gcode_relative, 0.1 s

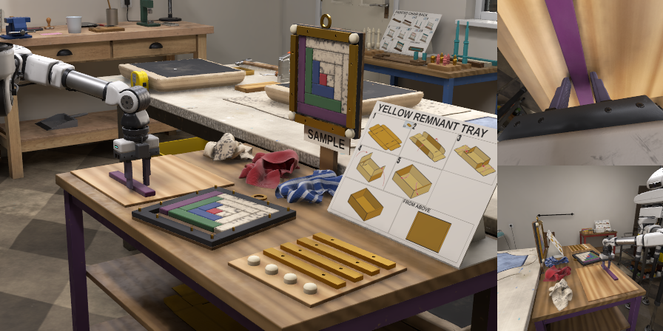R 624 41 29, 1 0 -100, 100 0 1, 38. Base. Camera -234 -1726 642, 54 79 -28, 83 -57 0

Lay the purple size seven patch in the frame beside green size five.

G91 G1 X0.0 Y0.0 Z0.0 A0.0 B0.0 C0.0 S0.0
